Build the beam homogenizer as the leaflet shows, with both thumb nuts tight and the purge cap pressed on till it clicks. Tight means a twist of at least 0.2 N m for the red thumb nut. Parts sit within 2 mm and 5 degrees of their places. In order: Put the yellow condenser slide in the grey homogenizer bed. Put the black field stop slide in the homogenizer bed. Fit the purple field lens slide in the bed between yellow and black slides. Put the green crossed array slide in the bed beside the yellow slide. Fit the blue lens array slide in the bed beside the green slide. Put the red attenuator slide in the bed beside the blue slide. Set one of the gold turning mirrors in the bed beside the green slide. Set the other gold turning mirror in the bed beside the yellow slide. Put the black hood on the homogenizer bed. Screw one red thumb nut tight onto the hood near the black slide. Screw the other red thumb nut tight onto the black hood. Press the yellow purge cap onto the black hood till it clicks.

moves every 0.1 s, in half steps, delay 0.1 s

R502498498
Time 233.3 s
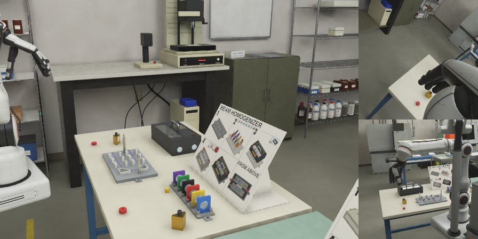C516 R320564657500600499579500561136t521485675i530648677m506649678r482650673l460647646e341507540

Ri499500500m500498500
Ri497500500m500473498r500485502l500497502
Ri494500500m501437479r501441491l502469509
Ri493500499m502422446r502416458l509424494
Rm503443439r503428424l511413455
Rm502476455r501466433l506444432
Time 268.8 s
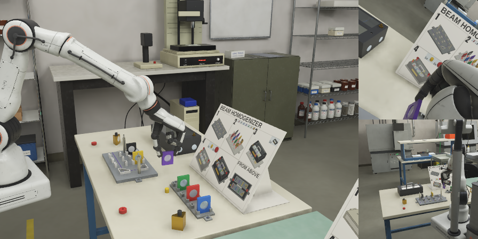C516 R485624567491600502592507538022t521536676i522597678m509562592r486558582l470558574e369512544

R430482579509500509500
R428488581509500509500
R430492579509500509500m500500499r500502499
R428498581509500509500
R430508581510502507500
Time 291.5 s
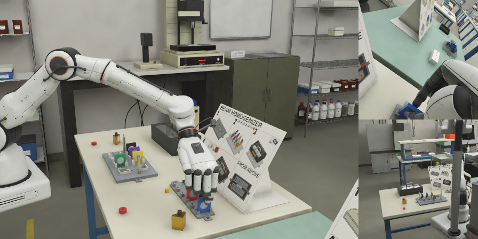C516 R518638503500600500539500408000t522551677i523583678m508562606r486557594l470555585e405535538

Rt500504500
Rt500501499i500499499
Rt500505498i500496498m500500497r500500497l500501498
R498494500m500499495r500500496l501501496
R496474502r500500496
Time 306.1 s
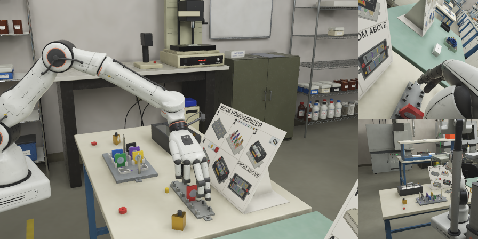C516 R510639522500600500539500408130t521484675i532649677m506622675r485557594l470556585e399530546

Ri494500500m502475450
Ri497500500
Ri498500500m501499493
hold
R496486500t500505501i499495501
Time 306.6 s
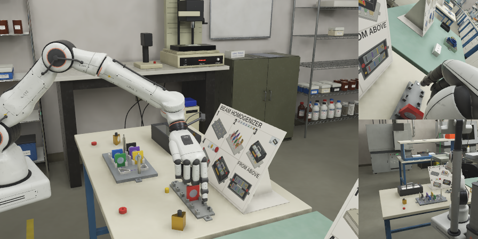C516 R510639522500600500539500408099t522484675i523649676m508562606r485557594l470556585e399530546

R496464500t500511502i500490502
R496460500t500512501i500488501
R498476500t500513500i500486500
Rt500510500i500488500
Rt500511500i500488500
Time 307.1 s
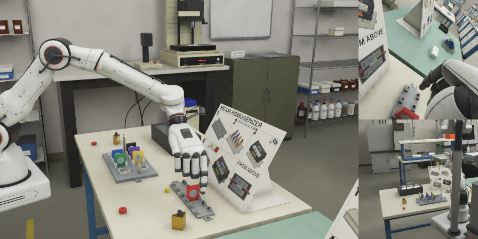C516 R510633522500600500539500408081t522496677i522636678m508562606r485557594l470556585e397528545

Rt500512500i500487500
Rt499511500i499488500
Rt499510500i499488500
Rt500510500i500488500
Rt500509500i500488500
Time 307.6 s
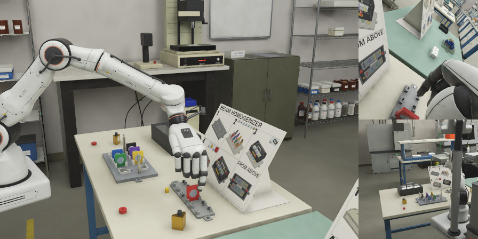C516 R510633522500600500539500408052t521515677i521615678m508562606r485557594l470556585e397528545

Rt500509500i500488500
Rt500510500i500488500m501500500
Rt500510500i500488500
Rt500511500i500488500
Rt500511500i500493500
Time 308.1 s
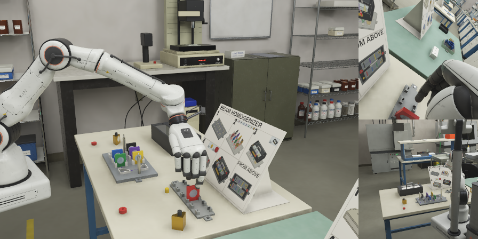C516 R510633522500600500539500408028t521529677i522596678m509562605r485557594l470556585e397528545

Rt500512500i500494500
Rt500504500i500498500
Rt501503499i501493499m500500498r500500498l501500498
R496498500t500502500i500498500m499500500r500500501l501500500
R496506500t500501500r500500501
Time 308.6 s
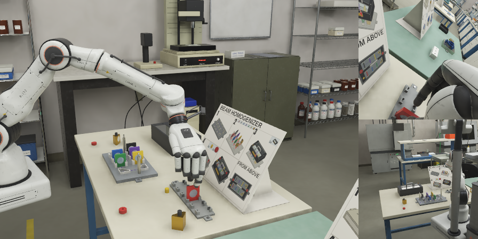C516 R510633522500600500539500408011t521541677i522587678m509562605r485557593l470556584e397528545

R498518500t500505499i500497499m500500499r500500499l500500499
R498524500t500503500i500501500m500500501r499500500l501500500
R496524502t500503500
R496514502l501500501
R498504500
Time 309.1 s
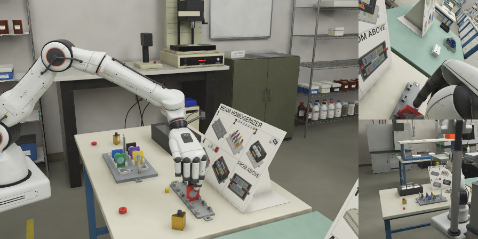C516 R510637522500600500539500408006t522546676i522584678m509562605r484557593l470556584e399529546

hold
hold
Rt500502500i500499500
Rt500505500i500495500
hold
Rt499505500i500495500
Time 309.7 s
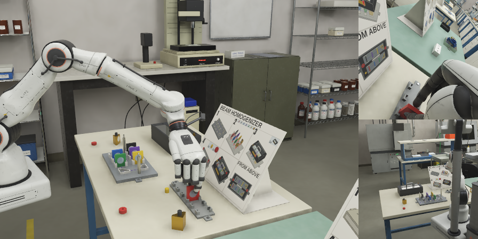C516 R510638522500600500539500408002t522549677i522583678m509562606r484557594l469556585e399529546

Rt499505500i500495500
Ri501495500r501500500
Rt500501499i500498499
Rt501505498i501495498m500500497r501500498l501500498
R496496500m500499495r500500496l501500496
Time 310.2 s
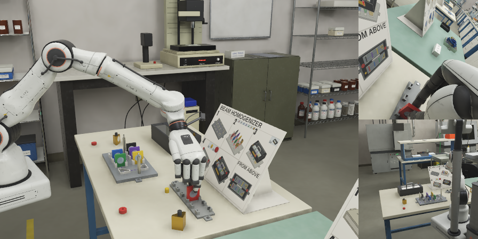C516 R510638522500600500539500408000t521552677i523579679m509562606r485557594l470556585e399529546

R496480502t501506499i501495499r501500496
R496460506m500500495r501500496l501501496
R486448525502500500500m500500495r500501496l501501496
R474446550504502502500r500500496
R461450571504502504500i501494498m500501496r500501497l500501497
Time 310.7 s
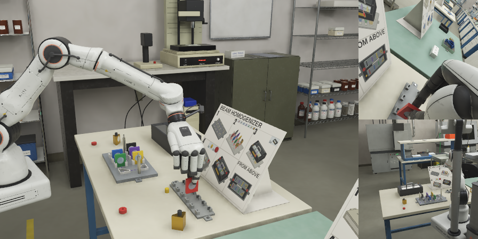C516 R509632524500600501539501408000t521553677i523579679m509561599r486557588l470557579e396527546

R452456583504500504500
R444462588506500504500r500502498
R440466588506500506500
R436472586506500506500
R434474583506500506500
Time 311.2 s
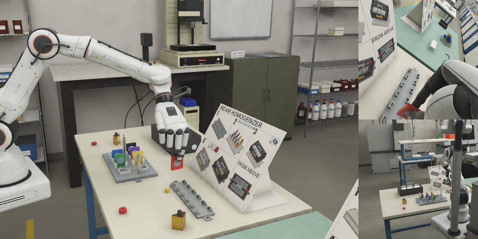C516 R495620549497600505538505408000t521553677i523579678m509563595r486559584l470558576e385520552

R430476585508502507500
R428480583
R424484581506500506500
R422486579508500507500
R420490579508500507500
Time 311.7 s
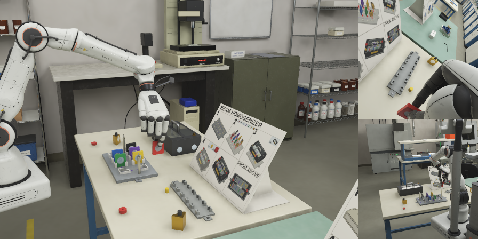C516 R478615570495600508537510408000t521553677i523579678m509563595r486559584l470558576e373514556

R420492577506500506500
R419496572506500506500
R417500572508500507500
R415504570508500507500
R413508570506500506500
